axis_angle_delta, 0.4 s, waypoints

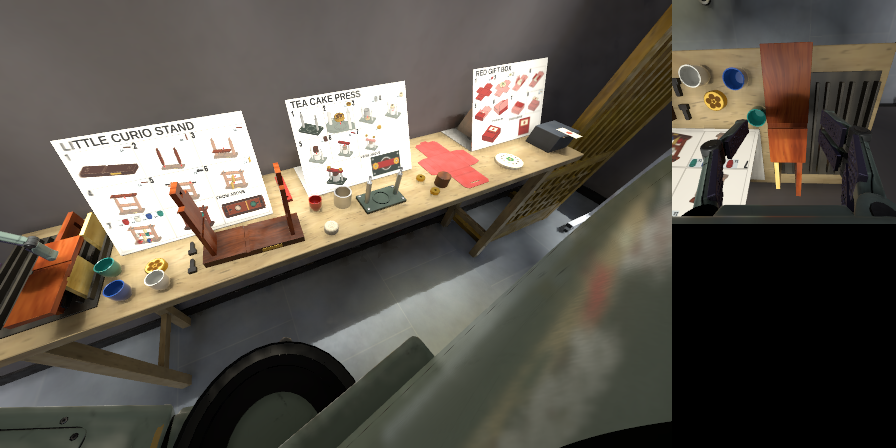R 755 350 945, 4 -5 -100, 20 98 -4, 88. Base. Camera 222 -43 1328, 54 -36 -76, -55 -83 0

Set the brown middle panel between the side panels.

position: 0.7 0.2 -1.9; rotation: 0.70 0.60 0.38 3.9
